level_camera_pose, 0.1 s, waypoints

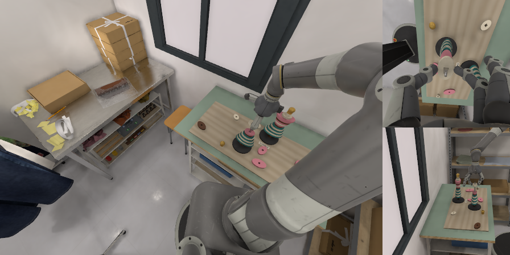R 332 609 442, 0 100 0, 55 0 83, 37, tips 0 -32 175, 30 95 176, 0 28 178, -30 98 176. Base. Camera 869, 0 83 56, 100 0 0
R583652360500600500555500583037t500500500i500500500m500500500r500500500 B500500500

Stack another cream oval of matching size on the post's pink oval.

R583656361500600500555500583023t500507499m500490497
